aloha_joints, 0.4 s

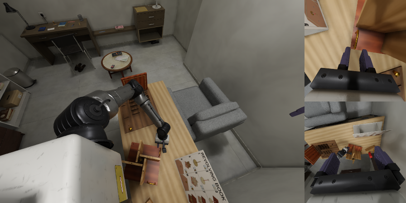R joints 109 3 -96 52 -72 98 -131, 626 4 740, 0 0 -100, 0 -100 0, 94. L joints 34 47 -90 99 68 -47 -68, 288 181 167, -20 -37 -91, -88 47 0, 28. Torso joints 679. Base. Head 71 58. Camera 182 65 1014, 17 50 -85, 95 -33 0
[0.600, 0.817, -1.565, 1.736, 1.180, -0.824, -1.181, 0.29, 1.908, 0.044, -1.676, 0.901, -1.251, 1.710, -2.280, 1.00, 0.679, 0.000, 0.000, 0.000, 1.240, 1.009]

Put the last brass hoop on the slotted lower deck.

[0.599, 0.818, -1.565, 1.736, 1.180, -0.824, -1.181, 0.29, 1.908, 0.044, -1.676, 0.902, -1.250, 1.710, -2.279, 1.00, 0.679, 0.077, -0.001, 0.116, 1.239, 1.009]
